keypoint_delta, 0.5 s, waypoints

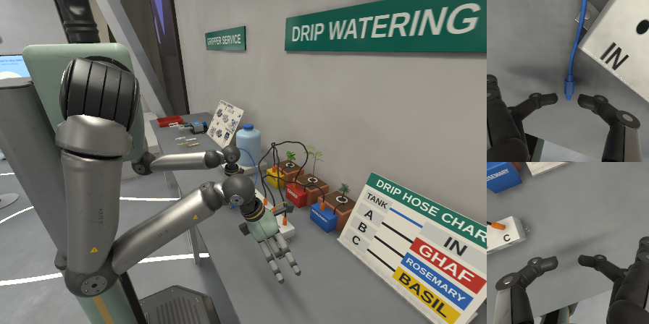R 84 515 469, 45 89 7, 16 0 -99, 28, tips 0 -23 129, 23 103 129, 0 22 131, -23 101 131. L -66 624 824, -2 100 -3, 84 0 -55, 28, tips 0 24 129, 23 -102 129, 0 -22 130, -23 -102 129. Base. Camera 1452, -1 46 89, 100 3 0

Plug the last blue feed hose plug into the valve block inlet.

R500500501500500504501500495t500499500i500500500m500500500r500503497 L507529509497501503503501496t500500499i500499499m500499500r500501500 B500500500
